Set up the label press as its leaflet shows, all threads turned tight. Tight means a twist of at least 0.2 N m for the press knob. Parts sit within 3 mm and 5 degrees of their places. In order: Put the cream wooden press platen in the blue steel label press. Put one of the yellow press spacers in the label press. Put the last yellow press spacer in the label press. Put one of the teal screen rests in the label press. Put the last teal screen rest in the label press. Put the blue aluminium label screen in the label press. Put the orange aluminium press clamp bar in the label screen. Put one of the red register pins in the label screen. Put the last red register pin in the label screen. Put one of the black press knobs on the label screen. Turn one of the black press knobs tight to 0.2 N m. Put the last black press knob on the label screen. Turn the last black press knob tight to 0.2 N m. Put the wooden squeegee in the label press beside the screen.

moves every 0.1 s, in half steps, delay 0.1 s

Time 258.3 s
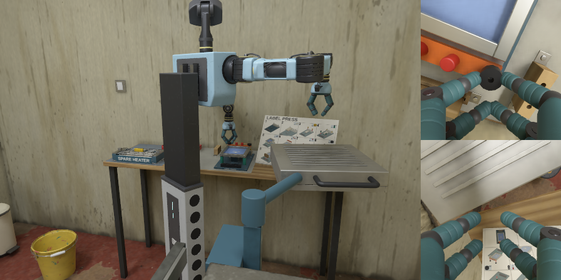C514 R620550576500600500415500553021t519482631i519518631m481518631r481482631e584502509 L528618714500600500400500491018t519517630i519483631m481495627r481505627e469513718

L490498498500444500500t500502500i500498500m500498500r500502500
L482498494500404500500t500503500i500496500m500496500r500504500
L480498490500374500500t500506500i500494500m500490501r500511501
L480500486500360500500t500507500i500494500m500487503r500513503
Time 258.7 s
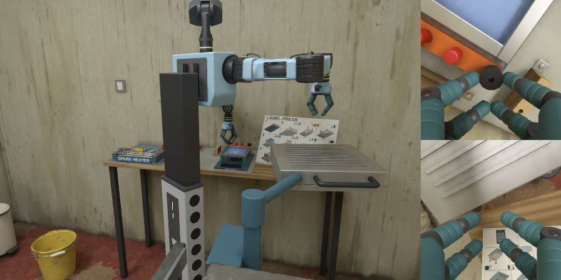C514 R620550576500600500415500553021t519482631i519518631m481518631r481482631e584502509 L526617714500600500410500457026t519521631i519479631m481491627r481508627e467514718

L482500480500356500500i500497500m500488503r500512503
L486500478500354500500t500500501m500491502r500509502e488508498
L492498476500356498500t500498500e492508498
L496498478500356498500t500498500r500504501e496508498
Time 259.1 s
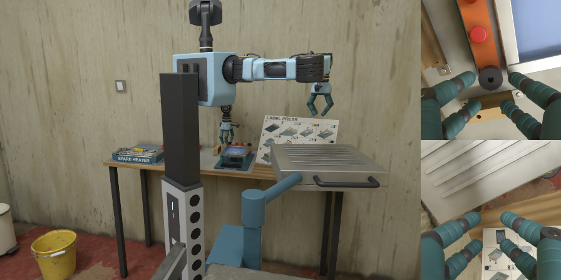C514 R620550576500600500415500553021t519482631i519518631m481518631r481482631e584501509 L524618711500600500460500409035t519526631i519475631m481479630r481520630e464515718

L500500478500356500500m500498501e498510498
L504500478500354500500e502512498
L508500478500354500500e506512498
L514498482500354500500
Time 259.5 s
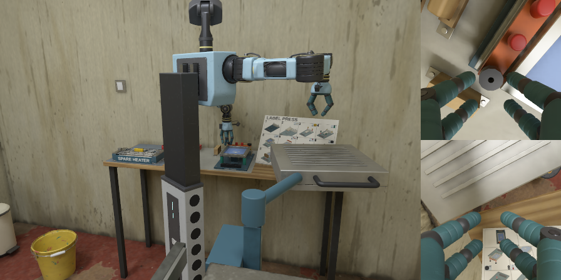C514 R620550576500600500415500553021t519482631i519518631m481518631r481482631e584501509 L524618708500600500540500408033t519525631i519475631m481476631r481524631e464516717

L516498486500356500500
L518500490500356500500
L520500494500356498500
L520500498500362500500
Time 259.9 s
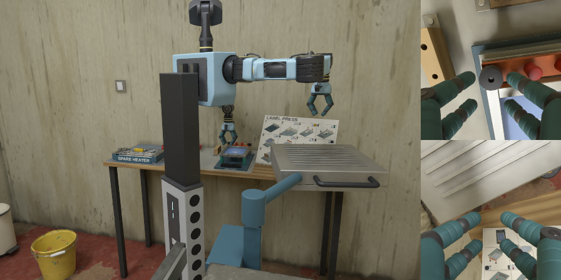C514 R620550576500600500415500553021t519482631i519518631m481518631r481482631e584502509 L527617705500600500595500467033t519525631i519475631m481476631r481524631e465519717

L514498500500400500500
hold
hold
hold
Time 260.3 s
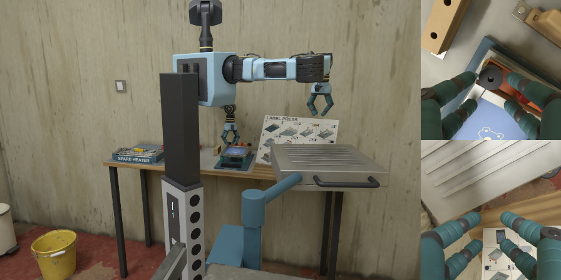C514 R620550576500600500415500553021t519482631i519518631m481518631r481482631e584501509 L530617705500600500595500530033t519525631i519475631m481476631r481524631e466521716

hold
hold
Lt500489500i500511500m500506500r500490500
L496500500500504500500
L496500498500508500500t500495500i500505500m500506500r500495500
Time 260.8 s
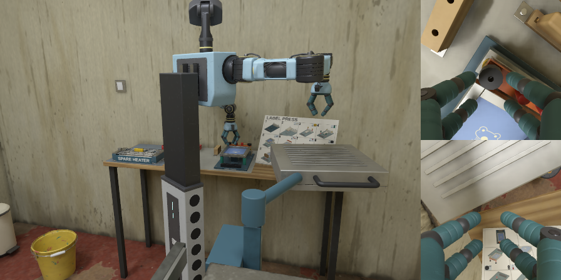C514 R620550576500600500415500553021t519482631i519518631m481518631r481482631e584502509 L530617705500600500595500531029t519522631i519477631m481477631r481523631e466521716

L494500498500520500500t500501500i500500499m500506500r500496500
L488500498500556500500t500491497i500514495m500511496r500489496e500490502
L482500500500596498500t500476489i500535482m500531483r500468482e496484504
L476500502500626498500t500465479i500547466m500542467r500457466
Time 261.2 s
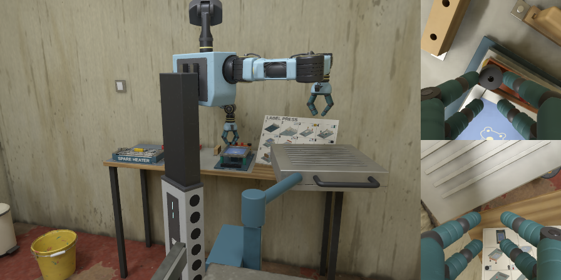C514 R620550576500600500415500553021t519482631i519518631m481518631r481482631e584501509 L529617705500600500598500519022t519519631i519481631m481485631r481514631e466521716

L476498506500638500500m500533473r500467472
L476498510500642500500t500470483i500543470m500529478r500472478
L478498514500644500500t500472484i500541472m500527480r500474480
L482498518500644500500t500473486i500540474m500526482r500475482e496482504
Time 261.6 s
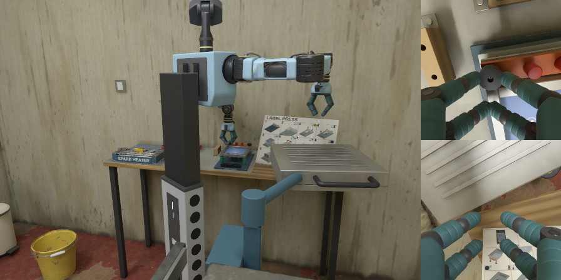C514 R620550575500600500415500553021t519482631i519518631m481518631r481482631e584501508 L526618705500600500585500447018t519516630i519482631m481494627r481503626e464518717

L486498520500644500500i500540475m500525482r500476482e500482504
L492498522500644500500i500539476m500525483r500476483e504482504
L496498524500644498500t500474486m500524483e506484504
L500498524500644500500e510488502
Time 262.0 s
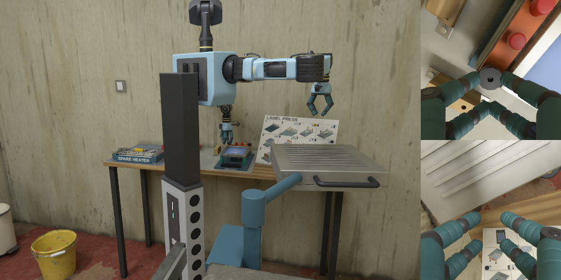C514 R620550576500600500415500553021t519482631i519518631m481518631r481482631e584501508 L524618708500600500519500402018t519516630i519482631m481494627r481504626e464516718

L506498522500644500500t500474487i500538477m500524484r500477484
L510498520500644500500
L514498518500644500500
L518498512500644500500
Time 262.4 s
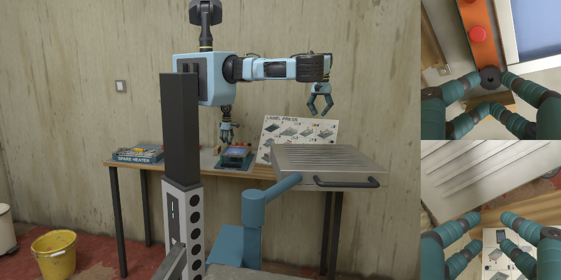C514 R620550576500600500415500553021t519482631i519518631m481518631r481482631e584501509 L524618712500600500441500419018t519517630i519482631m481494627r481504626e465514718

L518498510500636500500
L514498504500598500500t499475487m500523484
L508498502500556500500
L502498500
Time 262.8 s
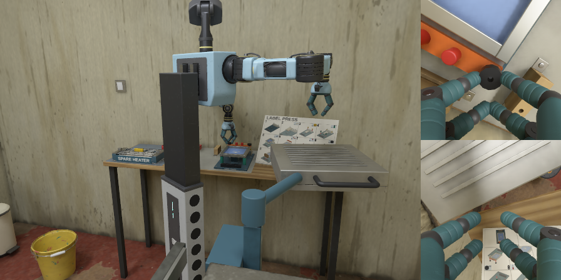C514 R620550576500600500415500553021t519482631i519518631m481518631r481482631e584501509 L527618714500600500401500485018t519517630i519482631m481494627r481504626e468514718

hold
hold
hold
L498498500500492500500t500486495i500521491m500513493r500488493
